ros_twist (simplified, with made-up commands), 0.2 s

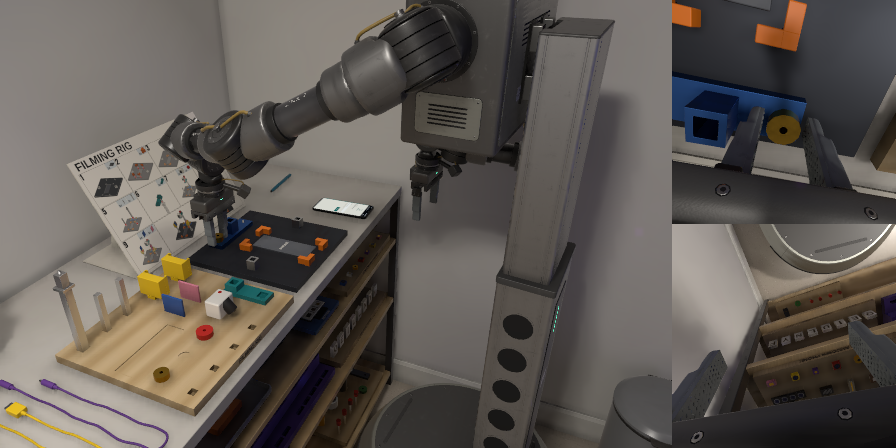R 226 -222 26, 0 0 -100, 0 100 0, 110. L 600 204 42, 1 0 -100, -9 100 0, 36. Base. Camera -258 1043 703, 46 -75 -48, -86 -51 -2

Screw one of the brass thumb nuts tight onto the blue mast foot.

right_twist: {linear: {x: 0.000, y: 0.000, z: 0.000}, angular: {x: 0.00, y: 0.00, z: 0.00}}
right_gripper: {position: 0.110}
left_twist: {linear: {x: 0.003, y: 0.002, z: 0.002}, angular: {x: 0.00, y: 0.00, z: 1.16}}
left_gripper: {position: 0.036}
cmd_vel: {linear: {x: 0.000, y: 0.000}, angular: {z: 0.00}}
